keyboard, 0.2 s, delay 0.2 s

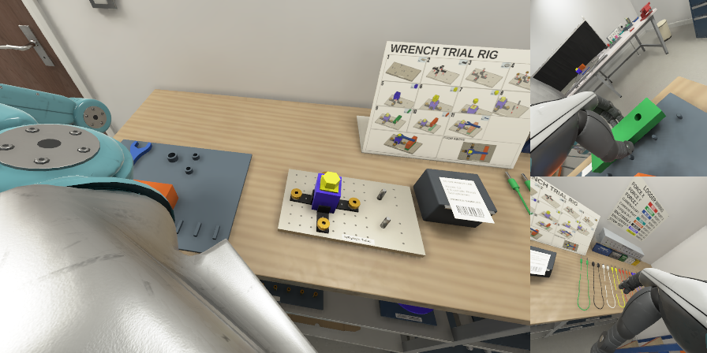R 548 173 21, 0 100 1, 76 -1 64, 96, tips 15 -12 123, 21 106 124, 4 106 125. L -381 468 280, -1 100 -4, 16 4 99, 34, tips 15 -23 124, 23 -72 125, 6 -72 125. Base. Head 50 50. Camera 518, 0 76 65, 100 0 0

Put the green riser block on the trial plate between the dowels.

L> d25 r43 w1 q1 x15
